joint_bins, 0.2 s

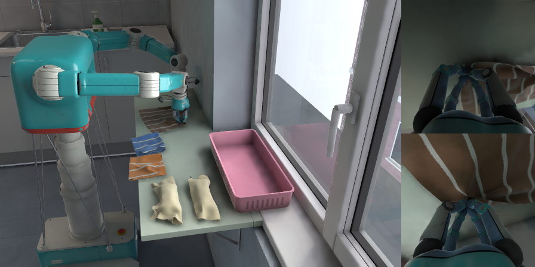R joints 88 13 -87 63 94 -66 34, 504 46 26, 3 16 -99, 85 52 11, 2, tips 0 -9 123, 7 0 125, 0 6 121, -8 0 124. L joints 74 54 -81 84 -86 68 0, 522 244 24, 0 -15 -99, 72 -68 10, 1, tips 0 6 122, 11 0 119, 0 -8 122, -9 0 124. Torso joints 383. Base. Camera 376 -1494 768, 12 88 -47, 99 -14 -1

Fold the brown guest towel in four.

128 129 129 128 128 127 127 58 128 98 138 168 128 145 128 162 142 90 128 145 128 128 128 127 128 128 127 56 128 157 138 155 128 139 128 91 144 90 128 145 128 128 128 128
